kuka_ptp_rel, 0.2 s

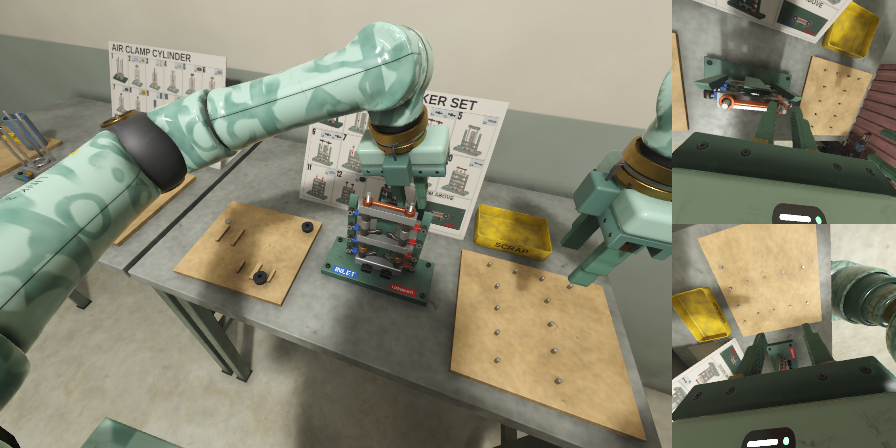R joints 91 46 -69 111 143 -137 31, 444 -210 225, 0 0 -100, -100 7 0, 50. L joints 89 19 -71 94 113 -108 -77, 510 3 215, 17 -27 -95, -10 -96 25, 21. Torso joints 335. Base. Camera 144 22 522, 66 19 -72, 27 -96 0

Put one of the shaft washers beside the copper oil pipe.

L: GRIP(21.3)
